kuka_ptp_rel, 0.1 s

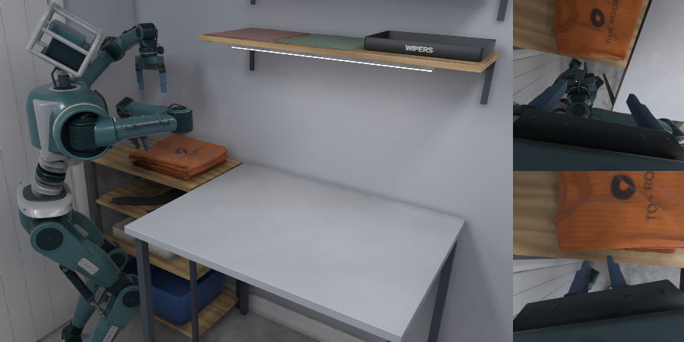R joints 91 1 -92 118 -116 80 -106, 304 129 925, 30 32 -90, 72 -69 0, 30. L joints 125 32 -82 103 125 -103 107, 351 89 1170, 3 -6 -100, 49 -87 7, 109. Torso joints 344. Base. Camera -131 -1750 1601, 42 82 -38, 89 -45 2

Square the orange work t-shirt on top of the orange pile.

R: PTP_REL {A1 -0.24, A2 -2.95, A3 -0.30, A4 -3.41, A5 0.16, A6 -0.46, A7 -0.77}
R: GRIP(16.5)
